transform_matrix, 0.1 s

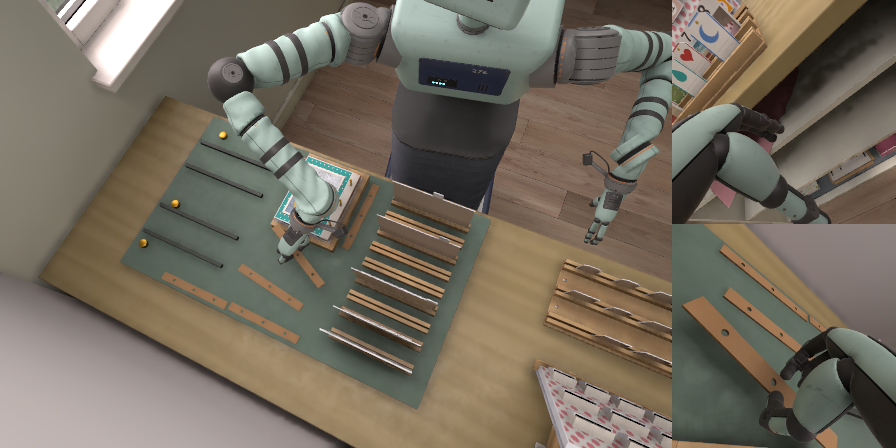R 560 -292 806, -4 -6 -100, 81 -59 0, 8, tips 15 24 91, 15 52 91, 5 37 55. L 287 383 721, -1 0 -100, -100 0 1, 81, tips 13 10 103, 18 -89 104, 3 -90 105. Base. Camera 839 -5 1832, -34 -19 -92, -26 96 -10
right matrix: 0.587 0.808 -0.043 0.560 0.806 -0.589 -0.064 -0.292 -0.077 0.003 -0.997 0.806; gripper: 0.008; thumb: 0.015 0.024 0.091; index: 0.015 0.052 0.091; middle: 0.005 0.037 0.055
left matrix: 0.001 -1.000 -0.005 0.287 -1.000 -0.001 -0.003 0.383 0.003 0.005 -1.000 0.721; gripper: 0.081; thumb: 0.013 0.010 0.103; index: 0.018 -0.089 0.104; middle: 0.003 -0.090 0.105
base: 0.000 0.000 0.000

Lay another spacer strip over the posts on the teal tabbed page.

right matrix: 0.694 0.718 -0.046 0.549 0.716 -0.696 -0.051 -0.278 -0.069 0.002 -0.998 0.836; gripper: 0.000; thumb: 0.015 0.027 0.089; index: 0.016 0.047 0.089; middle: 0.005 0.038 0.055
left matrix: 0.001 -1.000 -0.005 0.287 -1.000 -0.001 -0.003 0.383 0.003 0.005 -1.000 0.720
